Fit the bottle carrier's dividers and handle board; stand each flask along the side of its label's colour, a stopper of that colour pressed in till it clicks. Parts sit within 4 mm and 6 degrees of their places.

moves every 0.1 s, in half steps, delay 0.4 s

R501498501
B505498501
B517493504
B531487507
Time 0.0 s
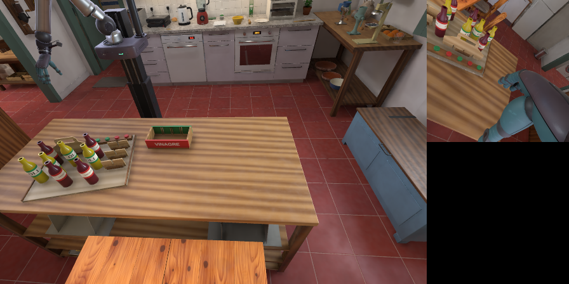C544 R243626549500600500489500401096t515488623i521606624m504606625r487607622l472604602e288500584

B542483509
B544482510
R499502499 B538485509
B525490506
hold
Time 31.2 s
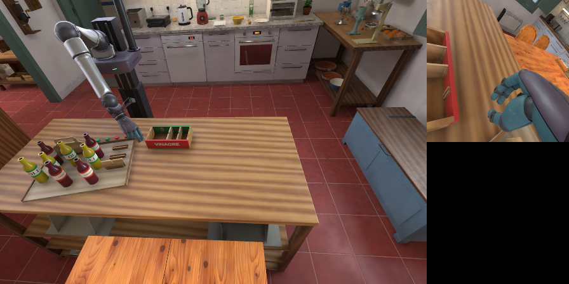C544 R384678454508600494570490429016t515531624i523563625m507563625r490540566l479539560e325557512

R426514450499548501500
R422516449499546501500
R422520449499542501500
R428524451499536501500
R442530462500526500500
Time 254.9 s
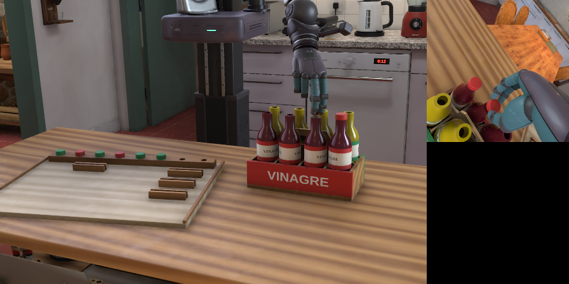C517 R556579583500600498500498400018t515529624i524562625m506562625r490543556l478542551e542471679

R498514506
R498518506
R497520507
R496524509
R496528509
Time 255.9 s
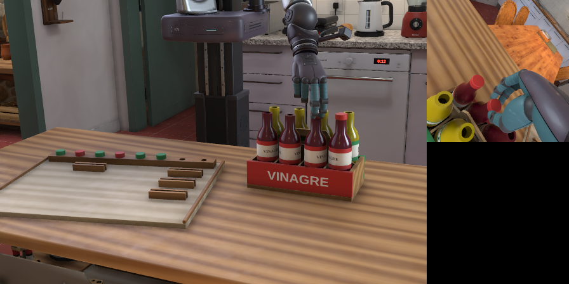C517 R556582583501600497500497400017t515530624i524562625m505561625r490543556l478542551e543473678

hold
hold
R499502504
R499502504i498492498m500490496
R498500506502500501500t501510497i499496499m500495498
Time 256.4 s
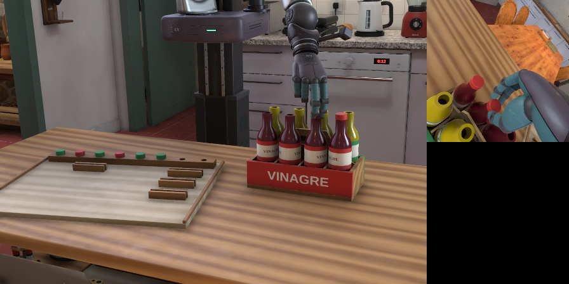C517 R556582583501600498500498400017t515529624i524562624m505561625r490543556l478542551e543473678

R498496506t500499500i500500499m500501500
Rt500497500i500502500m500502500
Rt500496500i500504500m500504500
Rt500494500i500507501m500509500r500498502l500499502
Rt500499500m500505500r500499504l500499503
R499488504t500495500i500507500m501508500r500499503l501497504
R497472503i500504500m501504500r500499506l501498505
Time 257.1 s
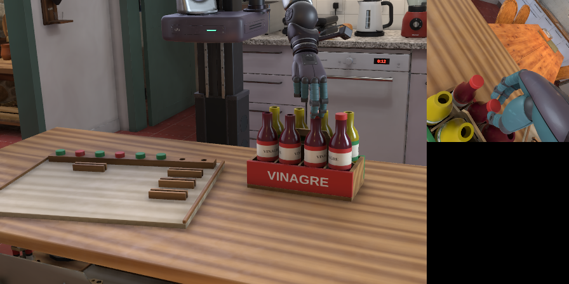C517 R555582583500600499500499400021t515527624i524564624m505563625r490543556l478542551e542472678

R486456508500502500500l500500503
R469446514500504500500m500501500l500500503
R441448525500510500500r500500502
R413460537500516500500r500500502l501499503
R392480549500522500500
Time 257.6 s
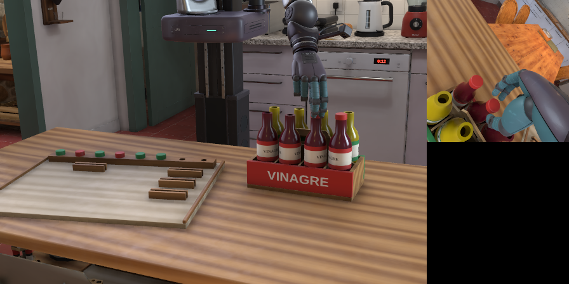C517 R555580583500600499500499400036t515521624i524573625m506573625r490541560l479539555e542471678

R382502558500526500500r500500502
R380520563500528500500
R380532563502530501500
R383540565502532501500
R383546565502534501500
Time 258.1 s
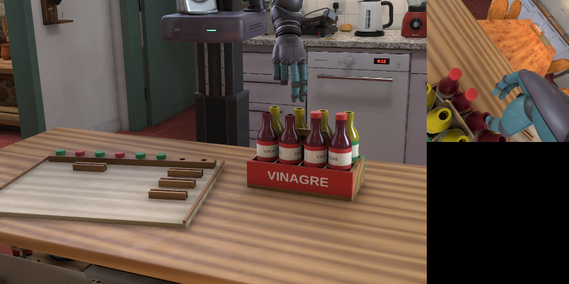C517 R543571588500600499492499400039t515520624i524573625m506574625r490541565l479539559e538461683

R387552566502534501500
R387554566500534500500
R387556566500534500500
R390556565500532500500
R392558566502532501500
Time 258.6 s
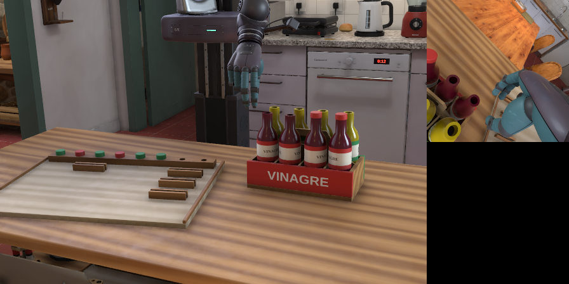C517 R518578601500600499470500404039t515520624i524573625m506574625r490541566l479539560e536459683

R392560566502532501500
R391560568502530501500
R391560568500528500500
R393562568500528500500
R395564567500526500500
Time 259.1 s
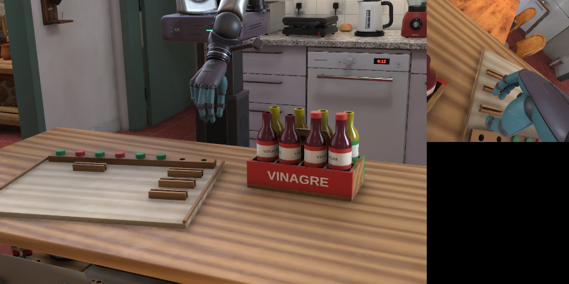C517 R495590614501600500448500414039t515520624i524573625m506574625r490541566l479539560e534464677

R406564562502522501500
R417562556502516501500
R439556541500510500500
R462550526
R482536514
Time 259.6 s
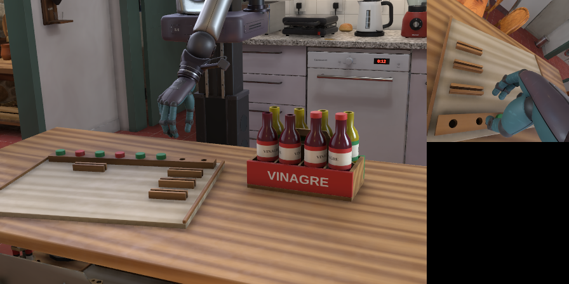C517 R472603627500600500432501427039t515520624i524573625m506574625r490541566l479539560e523472665

Re503526493
hold
hold
hold
hold
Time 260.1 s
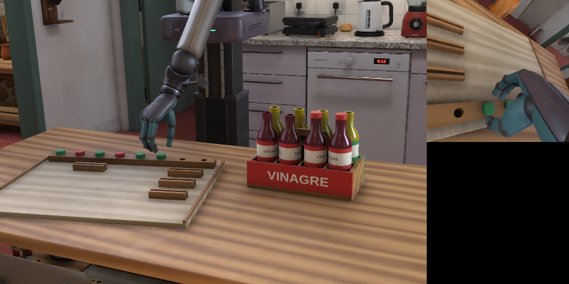C517 R460615635501600501426501433039t515520624i524573625m506574625r490541566l479539560e513483657

R497510501499500502500
R498520499t500505500i500496500m500495500
R500524500
R500522500i500495500m500495500
Rt500504500i500496500m500495500
